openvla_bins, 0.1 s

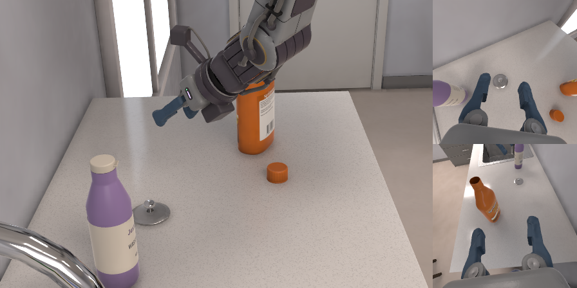R -3 -319 1309, 0 91 -42, -100 -3 -6, 72. L -60 -48 958, -60 39 70, 67 -21 71, 48. Base. Camera 1511, -4 -89 -46

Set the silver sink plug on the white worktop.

128 128 128 128 128 128 255 124 138 135 131 118 119 165 128 128 128
